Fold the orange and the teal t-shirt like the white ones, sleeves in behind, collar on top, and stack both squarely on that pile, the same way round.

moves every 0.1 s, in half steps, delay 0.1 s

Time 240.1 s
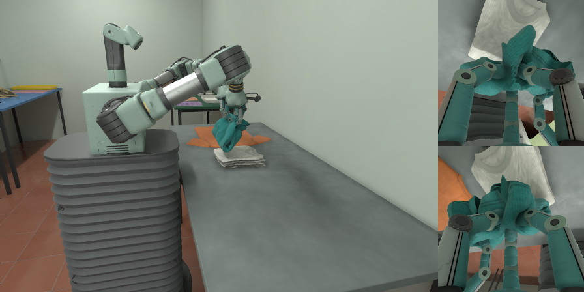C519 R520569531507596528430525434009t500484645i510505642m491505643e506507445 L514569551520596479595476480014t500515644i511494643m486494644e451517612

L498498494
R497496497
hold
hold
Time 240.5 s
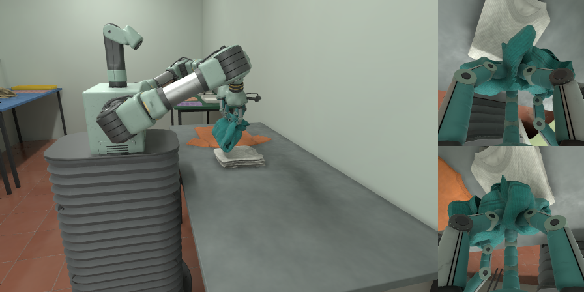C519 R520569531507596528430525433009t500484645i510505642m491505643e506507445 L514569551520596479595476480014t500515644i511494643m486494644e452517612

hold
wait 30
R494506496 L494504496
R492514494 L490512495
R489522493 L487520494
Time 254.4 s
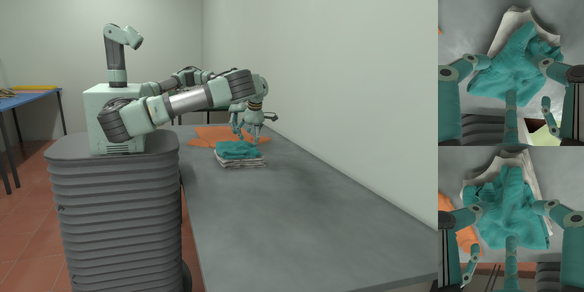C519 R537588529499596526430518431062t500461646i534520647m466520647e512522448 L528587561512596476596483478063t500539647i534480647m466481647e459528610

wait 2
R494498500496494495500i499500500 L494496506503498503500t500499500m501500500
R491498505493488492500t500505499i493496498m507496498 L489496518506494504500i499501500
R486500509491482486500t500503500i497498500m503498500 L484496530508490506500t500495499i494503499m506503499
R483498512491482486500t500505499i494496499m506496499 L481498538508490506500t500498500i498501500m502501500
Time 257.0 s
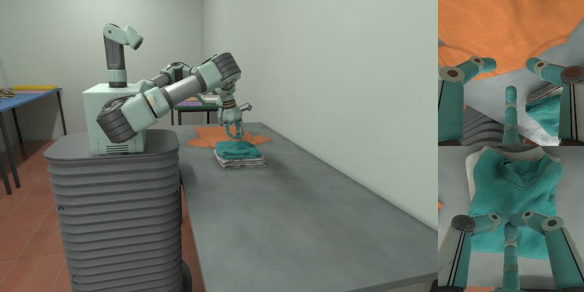C519 R523590542528596508478515404002t500489643i507503642m493503642e502512470 L509588604500600500600500503047t500531646i527484646m473485647e440523621

R497504497t500497501i505503502m495503502
R496516495499500503500
R496530495t500498500i502501500m498501500
R498536494499500504500i501501500m499501500
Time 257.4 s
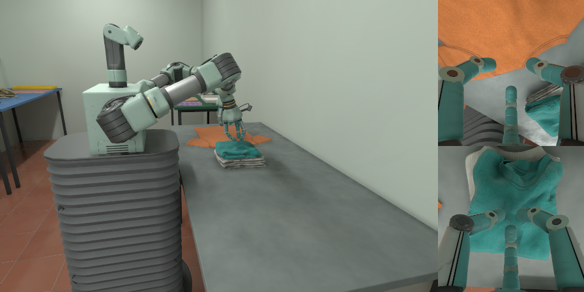C519 R523591542528596508478515404019t500482647i516509647m485509647e502512471 L509588604501600500600499503047t500531646i527484646m473485646e440523621

R498536494499500504500i501501500m499501500
R498532494500500506500
R498528494t500499500i501501500m499501500
R496526495499500504500
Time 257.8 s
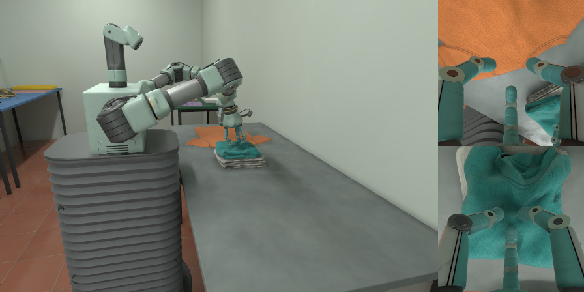C519 R523597542526596507478513403022t500481646i517510647m483510647e503516471 L509588604500600500600500503047t500531646i527484646m473485646e440523621

R496524495497500505500t500499500i501501500m499501500 L497496499
R497522497497500505500t500499500
R499518496
R499516498501502502500
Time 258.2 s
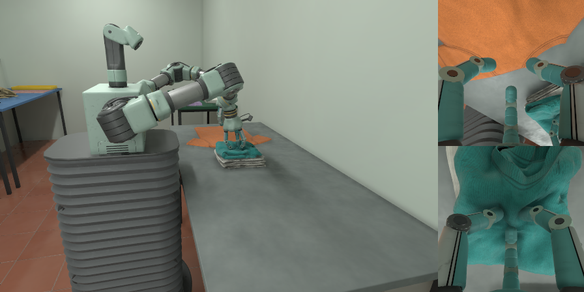C519 R523602541522597506477511403024t500480646i518510647m483510647e504520472 L509588604500600500600500503047t500531646i527484646m473485646e440523621

R499514496m499500500
R499514496
R499514496m497501501
R499514498
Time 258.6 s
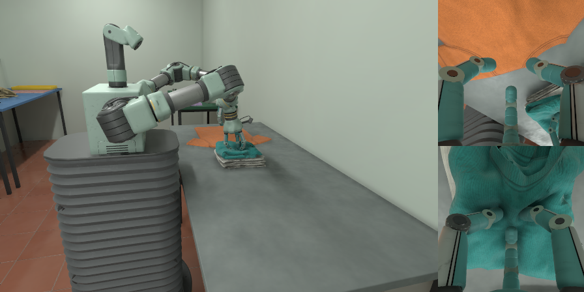C519 R523604541522597506476511403024t500479646i518510647m484510645e505521472 L509588604501600500600499503047t500531646i527484646m473485646e440523621

R501514497m495502502
Rm494502503
Rm494502504
Rm493502504
Rm493502505
Rm492503505
hold
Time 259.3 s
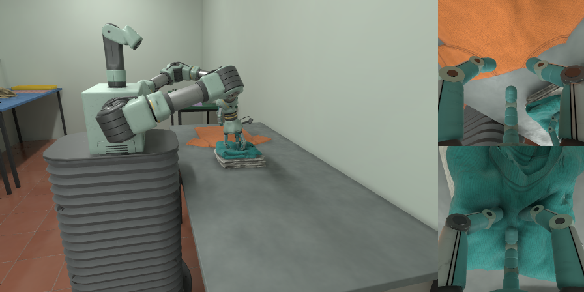C519 R523605541521597506476511403024t500479646i518510646m485510645e505522472 L509588604501600500600499503047t500531646i527484646m473485646e440523621

Rm491503505
R501510497498500501500t500499501m490503506
R501506497499500503500
R501504497m489504506
Ri500501500m488504505 L499498498
R501506497501500502500t500497500i502503500m486506504
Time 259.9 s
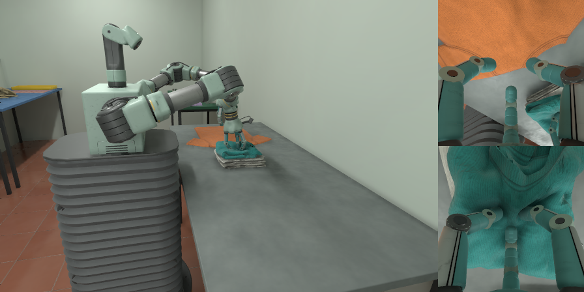C519 R523604541520598506476510403024t500479647i518510646m484510647e505522472 L509588604500600500600500503047t500531646i527484646m473485646e441523621

R504508499499500504500i503503501m485506504
R506508498497500505500t500494499i506504500m482508503
R506508500498500507500t500494500i506503501m482508503
R506508500497500505500t500492500i508504500m480509502
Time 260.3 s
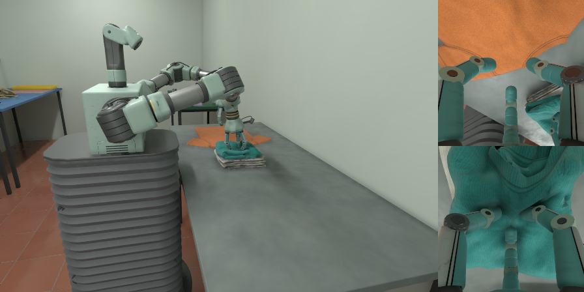C519 R524604541518598505476510403030t500476647i520513647m481511647e505522472 L509588604501600500600499503047t500531646i527484646m473485646e440523621

R504508501499500504500t500493500i507503500m481509502
R504508501499500504500t500491500i508504500m479510502
R504508499499500504500t500492500i507503500m480510502
R504506499497500505500t500490501i509504501m478512503
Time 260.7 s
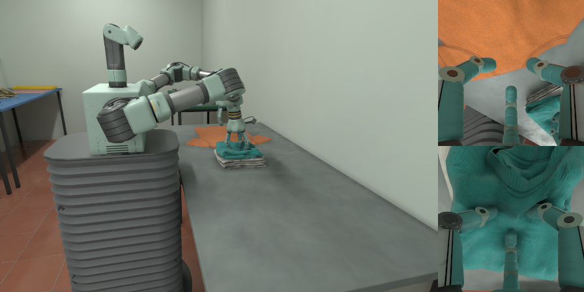C519 R525604542515599504476508403043t500470646i526516646m475514645e505524473 L509588604500600500600500503047t500531646i527484646m473485646e440523621

R502508499t500491501m479511502
R504508501499500504500t500489501i508504500m477513502
R504508501m478513501
R504508499499500504500t500489501i508504500m476514501
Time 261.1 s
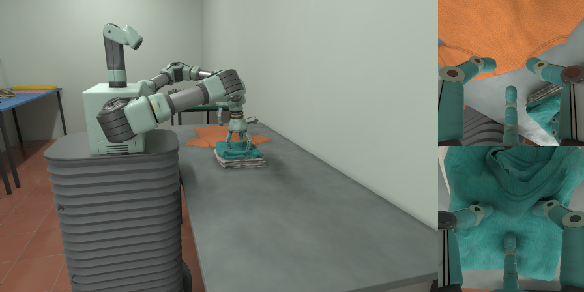C519 R527604542513599503476507403057t500463646i533519647m469517646e505525474 L509588604501600500600499503047t500531646i527484646m473485646e440523621

R502508499t500490501i506503500
R502508499t500488501i507504500m476514500
R502508499499500503500i505502500m479514500
R502510499t500489500i506503500m478514499
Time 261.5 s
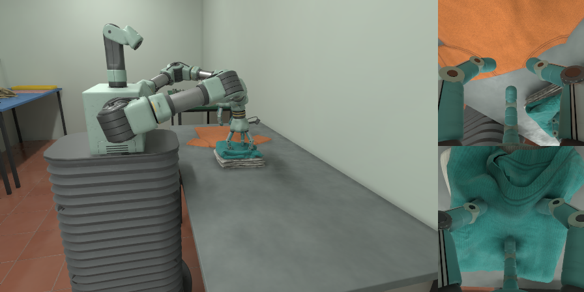C519 R528604543511599504475506403073t500456646i539523646m461521646e505526474 L509588604501600500600499503047t500531646i527484646m473485646e440523621

R502510499t500496500i502501500m491507500
R502510499498498501500t500500501m500502501
R504510499t500505500i494496500m507498500
R506508500498500501500t500503500i495496500m505498501
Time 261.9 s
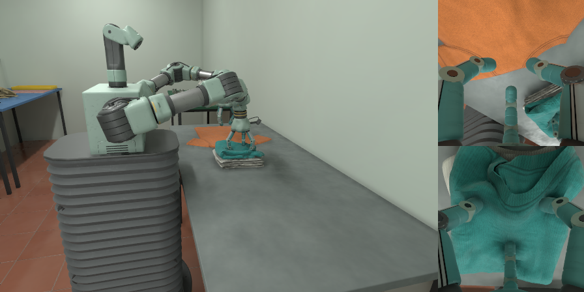C519 R529604543509600503475505403082t500452646i542525646m455524646e505526475 L509588604501600500600499503047t500531646i527484646m473485646e440523621

R508508499t500500499i498498501m503499501
R510508499t500494500i505503501m499502501
R510508499500500500500t500493501i507504501m498502501
R508508499t500491501i509505500m496504501
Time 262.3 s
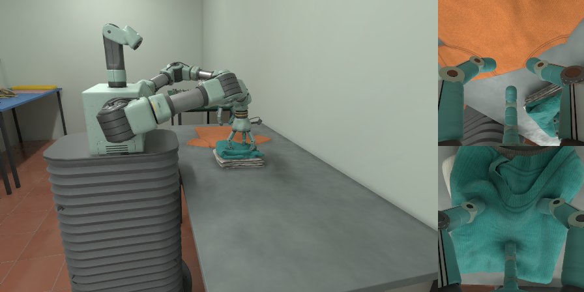C519 R530604543508600502475504403079t500453646i540523647m456524646e505527476 L509588604501600500600499503047t500531646i527484646m473485646e440523621

R508508499t500490501i510505500m495505501
R508508499t500489500i510505499m493506500
R508508499499500498500t500486500i511505500m492507501
R510508499t500486499i510505499m491508500
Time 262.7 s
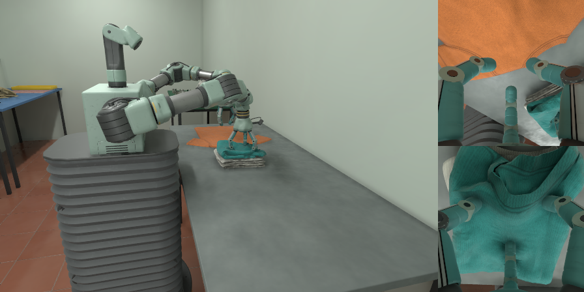C519 R531604544507600502475504403089t500449647i547527647m455525646e504528477 L509588604501600500600499503047t500531646i527484646m473485646e440523621

R510508499t500484499i510505499m489509500
R511508501500500500500t500481499i510505499m487512500
Rt500481498m486513499
R509508501t500479497i507504499m484515498
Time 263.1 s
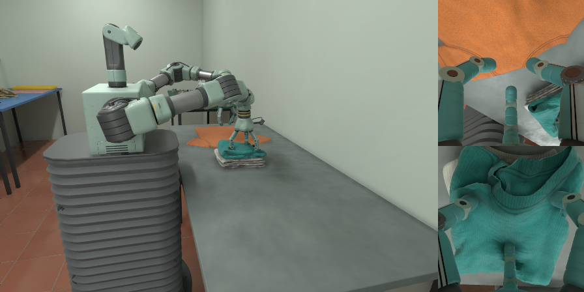C519 R532604544506600502475504403102t500443647i557532646m451526646e504529478 L509588604501600500600499503047t500531646i527484646m473485646e440523621

R504508501t500494499i500500501m487512498
R504506499499500498500t500502501i499500501m488509498
R504504499t500506502
R504504499t500502501i501501500m494503499
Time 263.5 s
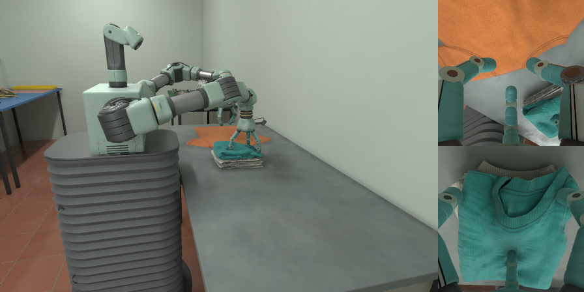C519 R534604545505600502475503403130t500427645i561535646m435540645e504530479 L509588604500600500600500503047t500531646i527484646m473485646e440523621

R504502501i501501500m498501500
R506502500t500496500i503502500m498500501
R506502500499498498500i503502500m500498502
R506502498t500495500i505503500m500498502
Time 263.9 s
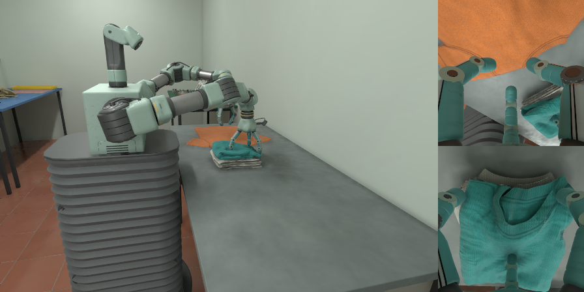C519 R535605545505600502475503403135t500428646i562536646m429544644e503531480 L509588604501600500600500503047t500531646i527484646m473485646e440523621

R504502501i503502500m502497503
R506502500501500497500t500495500i504502500m502497503
R506502500
R506502500t500496500i504502500m502496503
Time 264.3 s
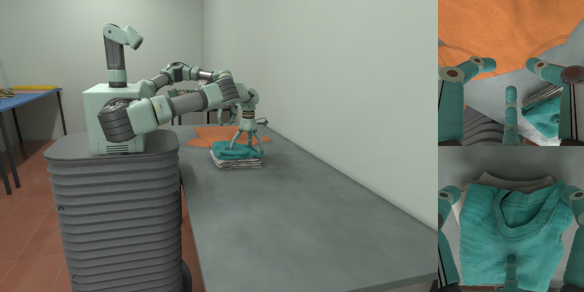C519 R536605545504600501476502403142t500422646i567539646m426544644e503532482 L509588604501600500600499503047t500531646i527484646m473485646e440523621

R506502500m504495503
Rm506495504
Rm508493505
Rm509493505
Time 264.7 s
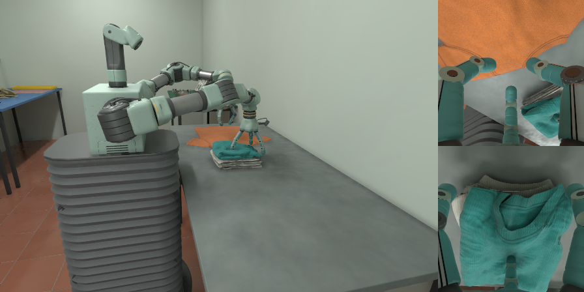C519 R538605545504600501476502403142t500418646i571541646m423545644e502533483 L509588604500600500600500503047t500531646i527484646m473485646e440523621

Rm510492505
R502502499m511492505
Rm511492505
Rm511493505
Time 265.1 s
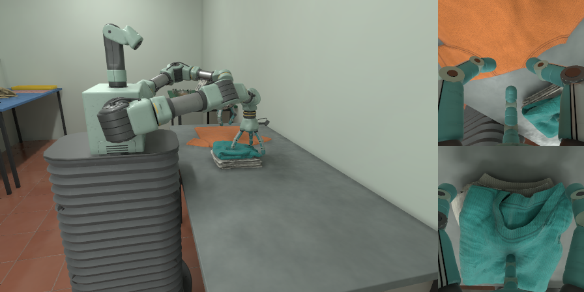C519 R537605545504600501476502403142t500418646i571541646m425543645e502533483 L509588604501600500600499503047t500531646i527484646m473485646e440523621

Rm511493505
Rm512493505
R501502497
hold
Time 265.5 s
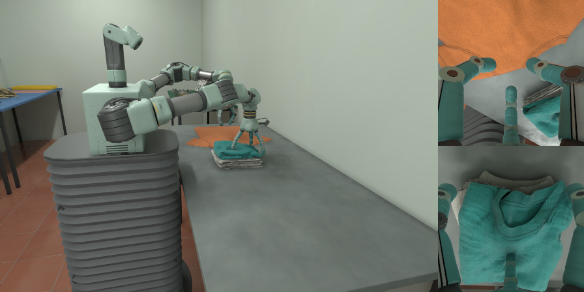C519 R538604546504600501476502403142t500419646i571541646m427542646e502533483 L509588604501600500600499503047t500531646i527484646m473485646e440523621

Rm512493504
hold
R501504497501500496500
hold
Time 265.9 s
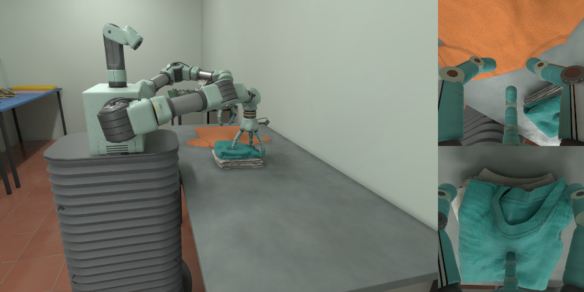C519 R537604546503600501476502403142t500419646i571541646m430540647e502533483 L509588604500600500600500503047t500531646i527484646m473485646e440523621

hold
Rm509495503
Rm509496503
hold
R501500497m508496503
R501492497
R501480497
R501468497m507497503
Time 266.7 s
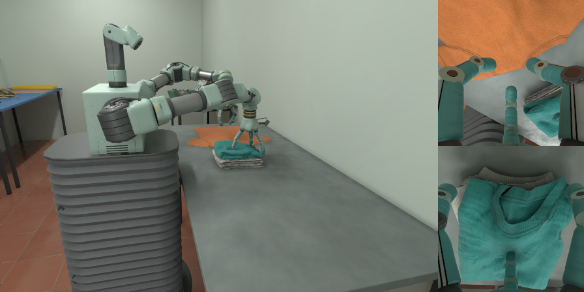C519 R537604546503600501476502403142t500419646i571541646m430540647e502533483 L509588604500600500600500503047t500531646i527484646m473485646e440523621

R499456498
R499446496m501500501
R497440497m495503498
R497436497m493504497
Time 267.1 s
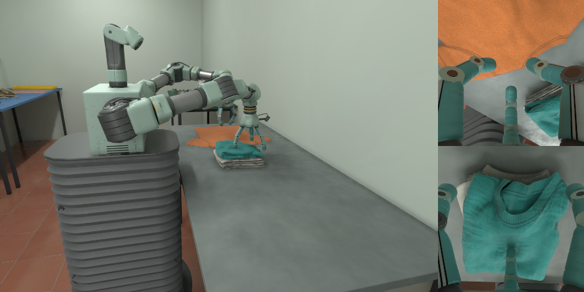C519 R538599546505600501476502403141t500419646i571541646m437537650e502529483 L509588604500600500600500503047t500531646i527484646m473485646e440523621

R497440497
R497446497m496502498
R497454497
R497462497
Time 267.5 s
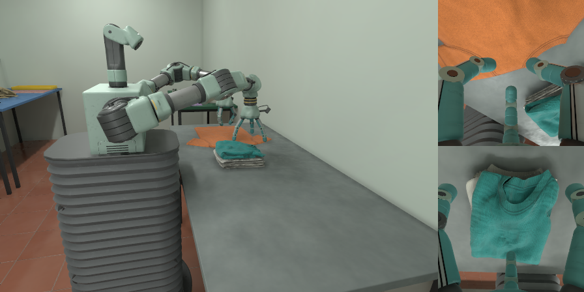C519 R538589546505600501476503403142t500419646i571541646m430541647e500524483 L509588604500600500600500503047t500531646i527484646m473485646e440523621

R497472497
hold
hold
R496498495
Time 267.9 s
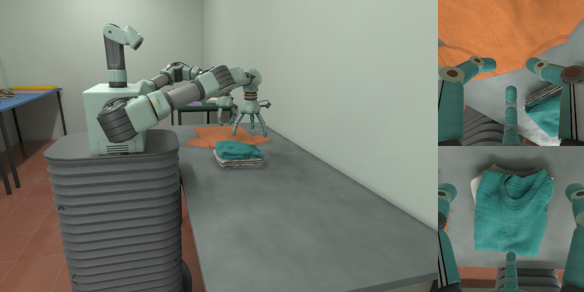C519 R538584546505600501476503403142t500418646i571541646m429541647e499522484 L509588604500600500600500503047t500531646i527484646m473485646e440523621

hold
hold
R503498495504514499500t500502501i498499501m501499501
R509500495505528496500t500504500i497498500m503498500
R513504496507540496500t500506502i493496503m507496503
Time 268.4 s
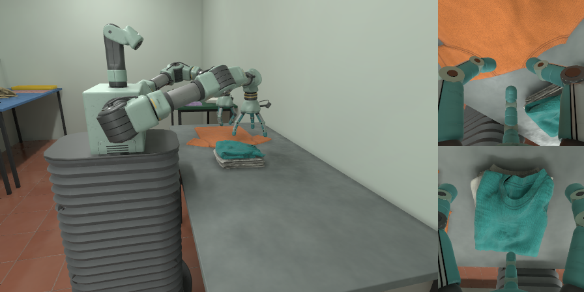C519 R538584546506600502473503404142t500419647i570540647m430541647e499522484 L509588604500600500600500503047t500531646i527484646m473485646e440523621

R515506495509544495500t500503500i498499500m502499500
R518506496509544495500t500503501i495497501m504498501
R522506495508544493500t500510502i486492503m513492503
R523508495508544493500t500502499i498499499m501499499
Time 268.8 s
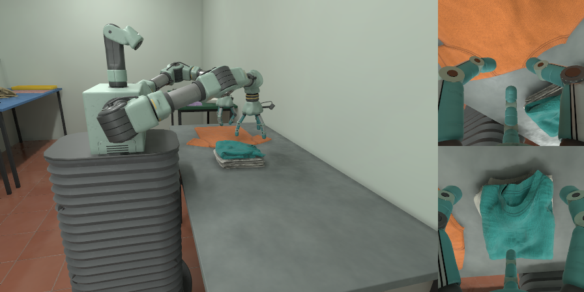C519 R542585546509599505450508414134t500424648i564537648m435538648e500522482 L509588604500600500600500503047t500531646i527484646m473485646e440523621

R524510496508544493500t500501499i500500498m499500498
R526512496509544495500t500498498m497502497
R528512497509544495500t500503500i496498500m504498500
R528514495509544495500t500502499i499500499m501500499
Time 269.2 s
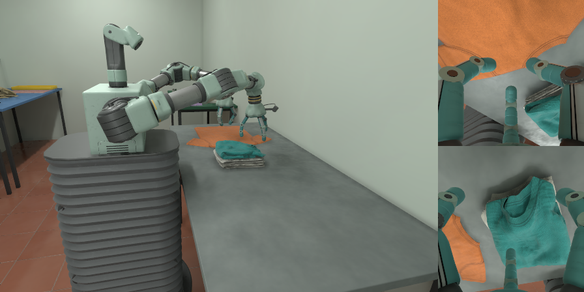C519 R547587546514599506430514430127t500428647i562535647m438536647e501524482 L509588604500600500600500503047t500531646i527484646m473485646e440523621

R526516496508544493500t500506501i493496501m506497501
R524520496508544493500t500513501i485491501m515491501
R522520497508544493500t500503500i500499500m500500499
R516522497509544495500t500505500i493496500m506496500
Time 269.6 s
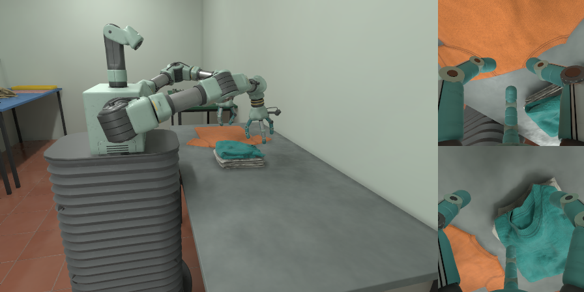C519 R552590546519598507415519450105t500437648i551530648m447530648e501527482 L509588604500600500600500503047t500531646i527484646m473485646e440523621

R511522496509542495500t500496499i505503499m496502499
R504522494508542493500t500498500i498499500m503499500
R501522496506540494500t500503500i496498500m506497500
R496522495505530496500t500501499i502502499m498501499
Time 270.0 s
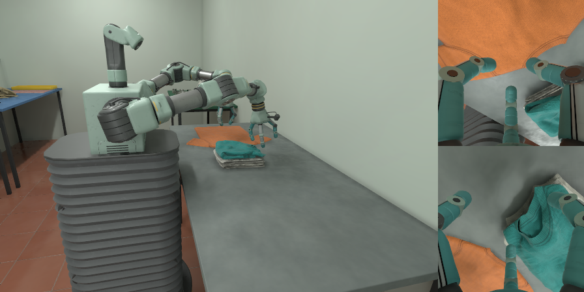C519 R554594546523597506407524473108t500435647i552530647m447531647e502529483 L509588604500600500600500503047t500531646i527484646m473485646e440523621

R497522497i503502499m497501499
R497520497
R497520497
R497518497
